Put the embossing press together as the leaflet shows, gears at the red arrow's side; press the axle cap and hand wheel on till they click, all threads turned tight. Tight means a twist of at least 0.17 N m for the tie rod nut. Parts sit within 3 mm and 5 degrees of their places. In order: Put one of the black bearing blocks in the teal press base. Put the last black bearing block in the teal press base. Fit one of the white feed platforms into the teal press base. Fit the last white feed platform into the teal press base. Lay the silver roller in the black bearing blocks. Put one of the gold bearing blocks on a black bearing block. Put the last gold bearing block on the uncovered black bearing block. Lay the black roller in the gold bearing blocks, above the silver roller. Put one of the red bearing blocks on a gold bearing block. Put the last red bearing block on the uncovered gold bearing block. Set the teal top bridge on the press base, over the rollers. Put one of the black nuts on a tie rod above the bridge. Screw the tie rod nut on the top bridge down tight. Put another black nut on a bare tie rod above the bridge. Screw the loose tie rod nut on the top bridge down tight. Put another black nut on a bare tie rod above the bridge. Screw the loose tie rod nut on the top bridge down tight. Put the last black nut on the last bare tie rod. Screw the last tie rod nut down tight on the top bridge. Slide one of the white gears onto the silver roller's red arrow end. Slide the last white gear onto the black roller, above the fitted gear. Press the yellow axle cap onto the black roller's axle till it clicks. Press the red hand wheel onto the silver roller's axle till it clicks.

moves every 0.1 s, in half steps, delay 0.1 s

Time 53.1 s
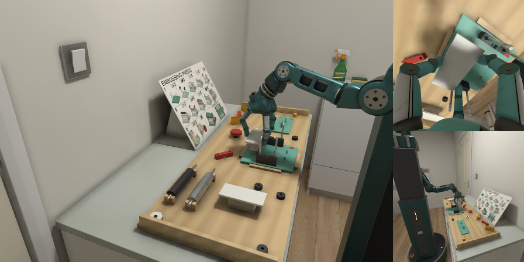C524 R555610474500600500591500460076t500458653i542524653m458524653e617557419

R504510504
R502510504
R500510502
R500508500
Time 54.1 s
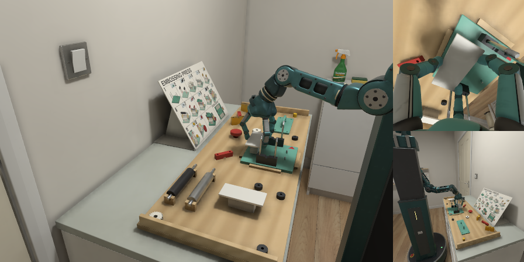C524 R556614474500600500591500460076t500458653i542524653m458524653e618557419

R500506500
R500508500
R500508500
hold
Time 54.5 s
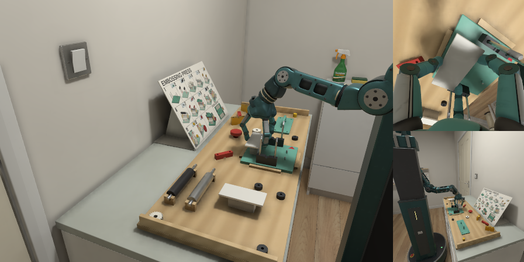C524 R556615474500600500591500459076t500458653i542524653m458524653e618557419

hold
R500502500t500504499i498499499m502499499
Rt500501500i499500500m501500500
Rt500499500i501500500m499500500
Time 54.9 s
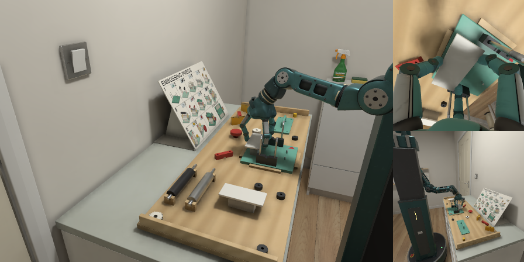C524 R556615474500600500591500459077t500458653i542525653m458524653e618557419

hold
Rt500499500i501501500m499501500
Rt500499500i502501500m498501500
Rt500494499i505503500m495503500
R500500500t500485499i511506500m489506500
Rt500488499i510506499
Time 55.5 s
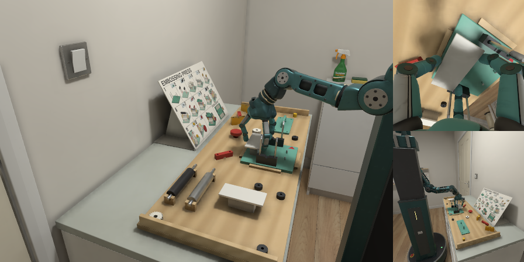C524 R556616474500600500591500460092t500449653i548528653m452528653e618557419

Rt500494499i504503499m496503499
Ri499499499m501499499
Rt500501500i496498500m504498500
R500496500i496498500m503498500
R500484500
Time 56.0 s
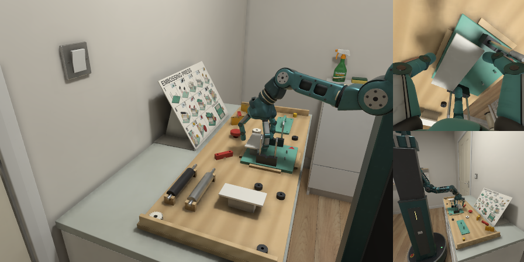C524 R556615474500600500591500460100t500443652i551529652m449529653e618557419

R500466500
R500440500500500498500
R500420498500498498500
R495422487500494500500
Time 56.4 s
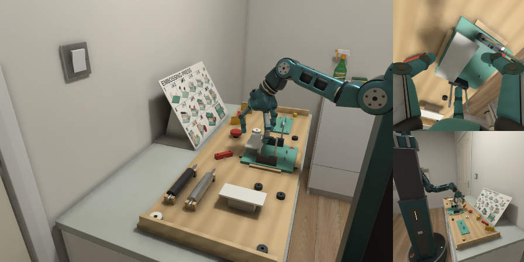C524 R556603474500600501592500460098t500443652i549529652m450529652e617556420

R492438477498486500500
R488464463498476498500
R483486450500468498500
R480498442500464500500
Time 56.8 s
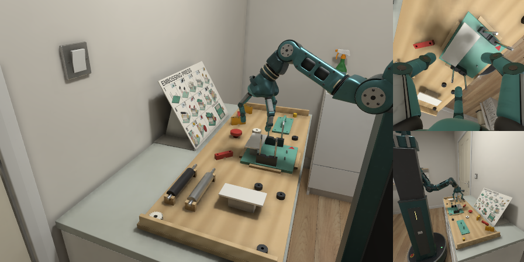C524 R553594467501600501597500476098t500443652i549529652m450529652e616556418

R480500440498462500500
R480500442498462500500
R479500444498464500500
R480500442498464500500
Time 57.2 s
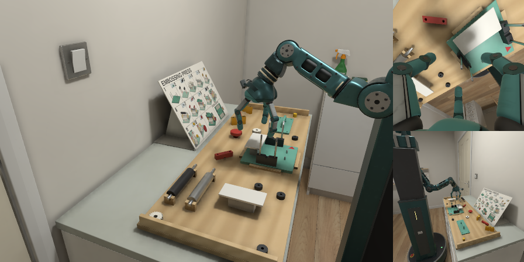C524 R549594453500600500600499504098t500443652i549529652m450529652e615557415

R480502442500464500500
R480504442500464500500
R480506442498462500500
R482512442498462500500
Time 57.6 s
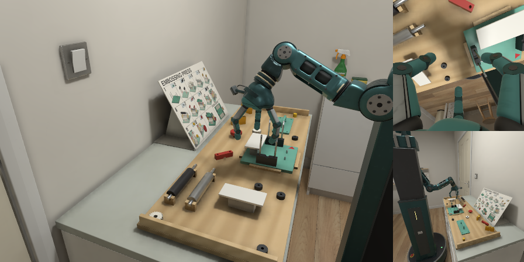C524 R544595440501600501595499533098t500443652i549529652m450529652e613557411

R481520444498464502500
R481524444498464500500
R480524442500464500500
R478524442500464502500
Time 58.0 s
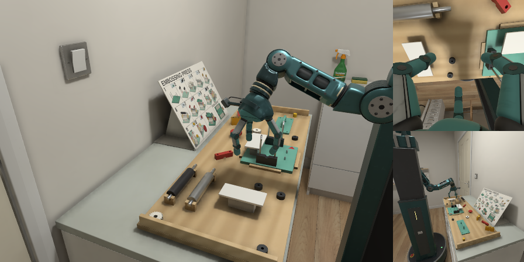C524 R540600428500600501582499558098t500443652i549529652m450529652e611557408

R480524442498464500500
R481524444498464500500
R479524444500462502500
R480524442500462500500
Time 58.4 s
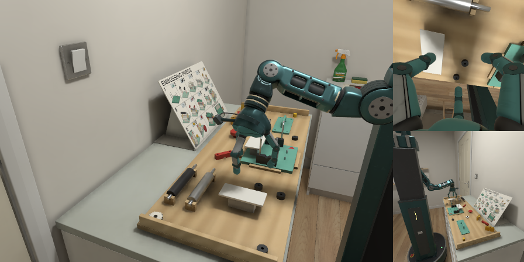C524 R535605415500600500562500578098t500443652i549529652m450529652e607556405

R481522444498464500500
R485520452498470500500
R488514463500478500500
R494508479500488502500
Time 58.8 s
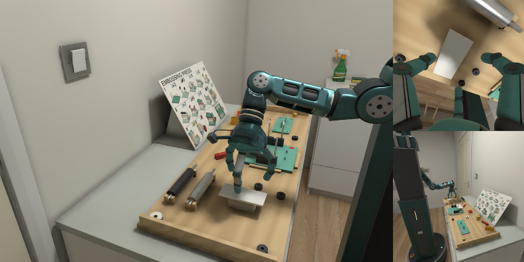C524 R532610404501600500542499591098t500443652i549529652m450529652e602554402

R499502494
R500500500
hold
R500502500i499499500m502499500
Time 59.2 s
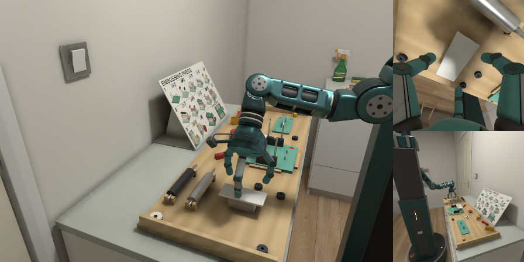C524 R531610403500600500541500591098t500443652i549529652m450529652e602554402

R500510500i496498500m503498500
R500522500t500507500i488493500m512493500
R500530502500500498500t500499500i499499500m501499500
R500530502t500501500i502501500m498501500
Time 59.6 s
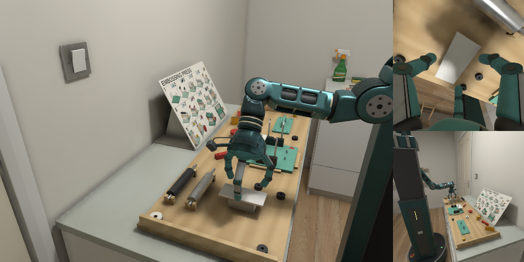C524 R531614404500600500541500591084t500446653i542524652m457525653e602554402

R500524500
R500518500i503502500
hold
R500502500
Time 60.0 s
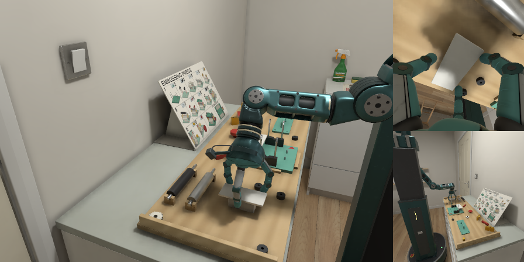C524 R531618404501600500541500591093t500445652i547527652m452528652e602554402

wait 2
Rt500511500i493496500m508496500
Rt500518500
hold
Rt500511500
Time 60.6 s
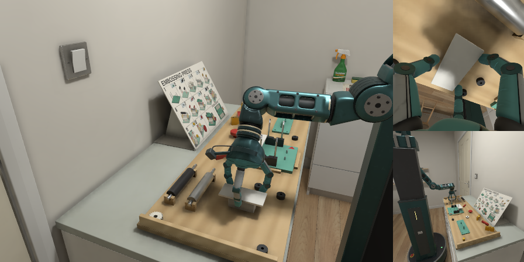C524 R531618404500600500541500591081t500454653i543525652m457525653e602554402

Rt500516498i494497500m505497500
Rt500522496i492495499m508496499
Rt500527493i489494499m510494499
Rt500529491i487492498m512493498
Rt500530491i485491498m514492498
Rt500530490i483490497m516491497
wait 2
R500484502
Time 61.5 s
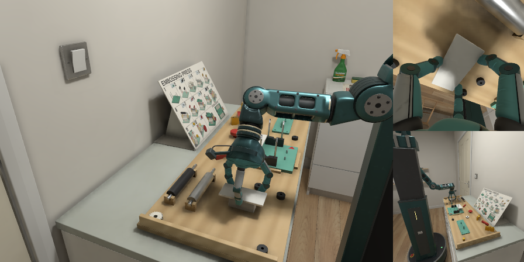C524 R531618404500600500541500591076t500458654i542524653m458524653e602554402

R499466506500502500500
R496450522500510500500
R496442540500520500500
R492438558500528500500
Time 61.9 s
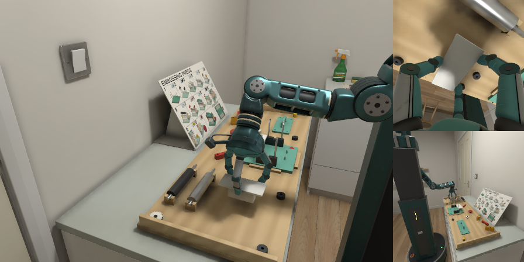C524 R531608408500600500548500588076t500458654i542524653m458524653e602554404

R491440569500532500500
R489440573500534500500
R489440573500534500500
R489442573500534498500
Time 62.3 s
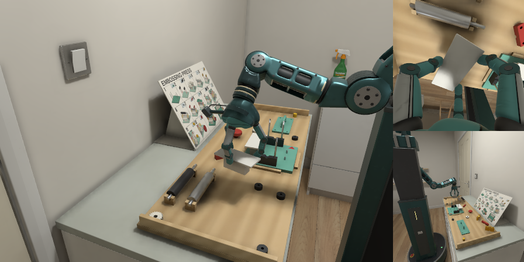C524 R529597422500600500566500575076t500458654i542524653m458524653e600551409

R489444571500532498500
R492450560500528500500
R496462546500522500500
R498480524500512500500
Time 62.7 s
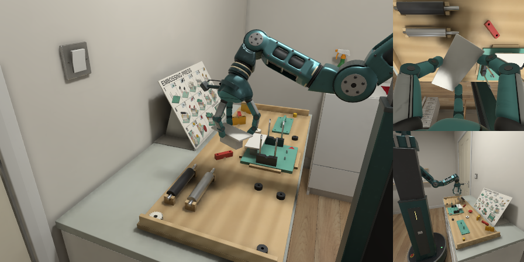C524 R527585436500600499582500558076t500458654i542524653m458524653e597546416

hold
R500500498
hold
hold
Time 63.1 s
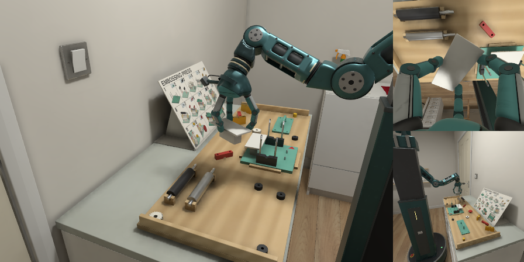C524 R526584438501600499583500555076t500458654i542524653m458524653e596545418

B506500500
B517500500
B529500500
B540500500
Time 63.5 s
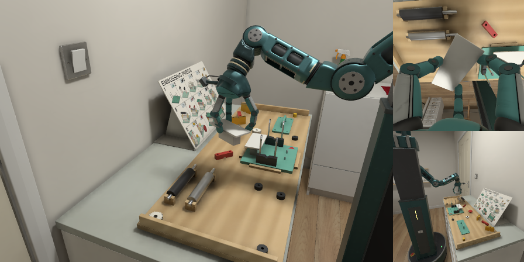C524 R525584435500600498583501555076t500458654i542524653m458524653e595545415

B549500501
B556500501
B561500501
B563500500
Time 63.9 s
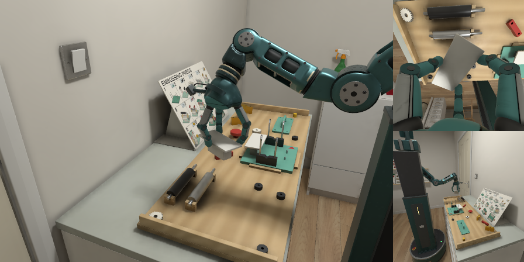C524 R515584413501600499583500555076t500458654i542524653m458524653e586545396

R500498500 B563500500
B562500500
B558500501
B551500501
